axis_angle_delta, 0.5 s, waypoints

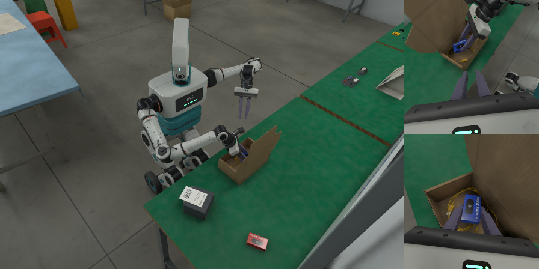R 584 57 871, 38 51 -77, 80 -60 0, 49. L 420 171 992, 38 -39 -84, -72 -70 0, 24. Base. Camera 1097 -789 2004, -51 48 -71, 66 75 4

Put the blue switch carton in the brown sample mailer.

right position: 0.2 0.1 -2.6; rotation: 0.69 -0.60 -0.41 0.3; gripper: 4.1
left position: 0.0 0.0 0.0
base: 0.0 0.0 0.0
